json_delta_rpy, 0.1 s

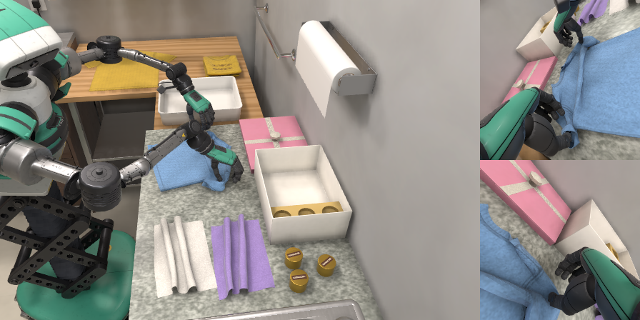R 642 -124 32, 4 -17 -98, 100 1 4, 31, tips 15 24 125, 21 70 125, 4 70 125, -13 70 122, -27 72 109. L 564 158 52, 2 -3 -100, -71 71 -3, 31, tips 15 -23 124, 21 -70 125, 4 -70 125, -12 -71 121, -27 -72 109. Base. Camera 552 -1064 890, 11 76 -64, 99 -14 0

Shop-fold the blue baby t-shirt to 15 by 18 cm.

{"right": {"position": {"x": -0.1, "y": -0.8, "z": 8.5}, "rotation": {"roll": 2.4, "pitch": 0.0, "yaw": 0.7}}, "left": {"position": {"x": 0.1, "y": 1.7, "z": 8.2}, "grip": 0.32}}
